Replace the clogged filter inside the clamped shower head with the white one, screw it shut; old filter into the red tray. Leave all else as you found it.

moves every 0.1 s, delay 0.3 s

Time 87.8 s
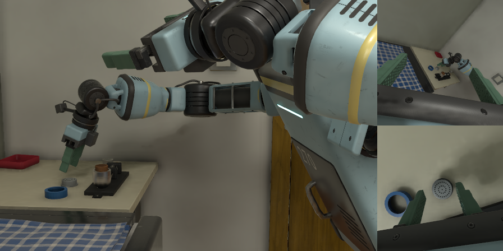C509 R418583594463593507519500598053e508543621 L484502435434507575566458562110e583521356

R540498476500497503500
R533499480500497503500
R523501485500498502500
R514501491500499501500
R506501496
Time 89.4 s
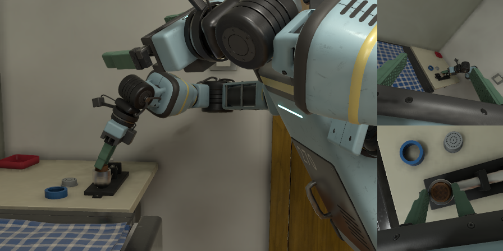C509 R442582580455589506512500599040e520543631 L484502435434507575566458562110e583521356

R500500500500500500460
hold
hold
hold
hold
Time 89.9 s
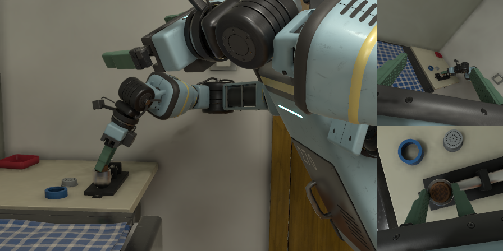C509 R442583580455589506513500599039e520544632 L484502435434507575566458562110e583521356

hold
R500495500
R500490500
R500480499
R500473499
R500477499
R500488500
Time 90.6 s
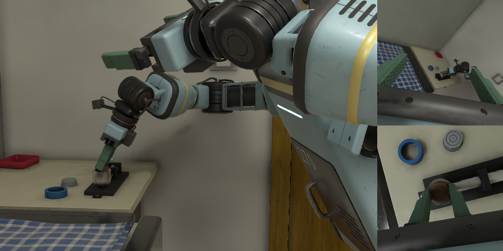C509 R442581580456590506513500599032e520543631 L484502435434507575566458562110e583521356

R500495501e501496501
Re501496501
hold
R500501500
hold
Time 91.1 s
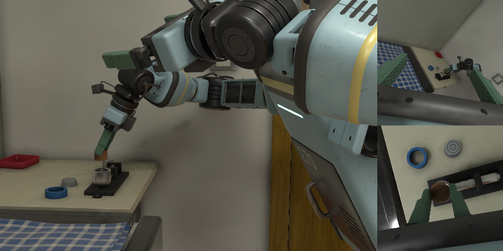C509 R442573580455589506513500599032e519540631 L484502435434507575566458562110e584521356

B501497504
B503491511
B506485519
B508480526
B510475532
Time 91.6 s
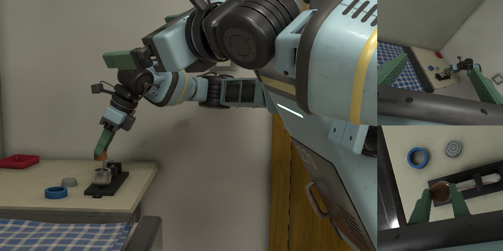C509 R441572579455589506511499599032e517540632 L485502434433507574565458563110e585521357

B511471537
B513467542
B514466544
B514466544
B514466543
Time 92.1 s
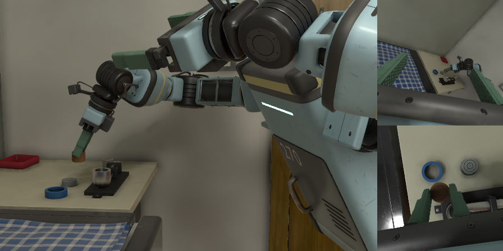C509 R427573574455589501500499600032e500540634 L486502435425507566558458570110e593521367

B513468541
B512471538
B510475533
B508480526
B506485520
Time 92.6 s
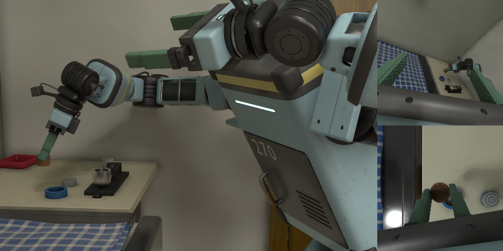C509 R407573564455589493484500599032e469540634 L488502436415507553545458579110e605521387

B504490512
hold
hold
hold
hold
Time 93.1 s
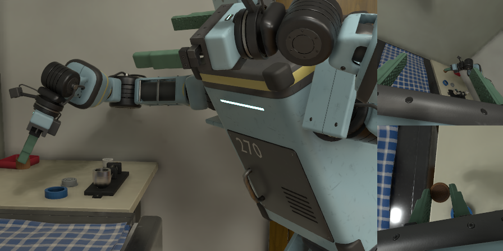C509 R398573558456589490476500597032e452540632 L489502437411507546539458582110e611521398

hold
R499500501
R498500505500501500500
R496500511500502500500
R492501521500505500500
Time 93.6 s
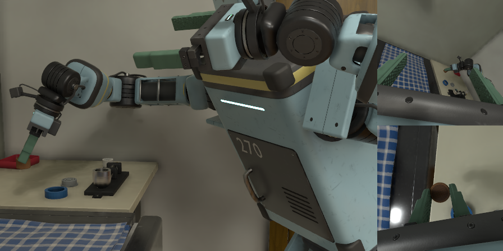C509 R399573557456589490476500597032e453540632 L489502437412507546539458582110e611521398

R489502531500507500500
R485503541500509500500
R482503549500510500500
R481502552500511500500
R481502553500511501500
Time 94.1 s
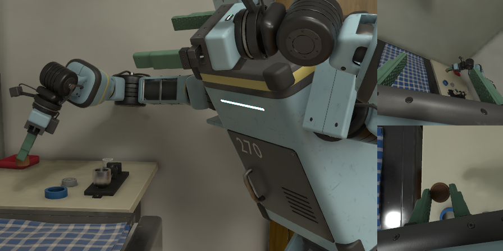C509 R394574571455589494487500599032e457539639 L489502437412507546539458582110e611521398

R481502552501511501500
R482503552501511500500
R482503553500511500500
R481503553500511500500
R481503552501512500500
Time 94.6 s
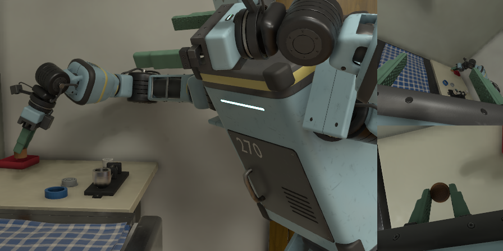C509 R384575596455589503505500600032e464538646 L490502437412507546539458582110e611521398

R482503552501512500500e502496502
R482502552500511501500
R482502552500511501500
R482503551501511500500
R483504548501511500500
